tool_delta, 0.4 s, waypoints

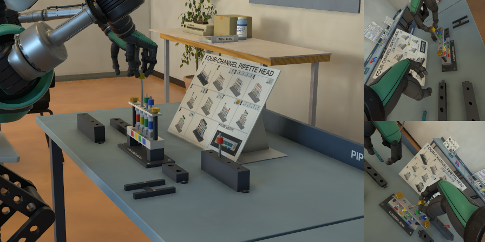R -119 298 1767, 4 100 0, 76 -3 65, 9, tips 15 34 124, 24 57 126, 6 59 126, -10 41 61, -22 40 55. L -188 327 1959, 0 100 0, -82 0 57, 37, tips 15 -21 124, 24 -73 125, 6 -73 125, -10 -40 66, -21 -39 60. Base. Camera 548, 0 24 97, 100 0 0

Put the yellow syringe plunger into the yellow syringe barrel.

R500499531500499500491t501505499i499497499m500497499r500500500l500500500 L500500500500500500499t500500500i500500500m499500500r500500499l500500500 B500500500
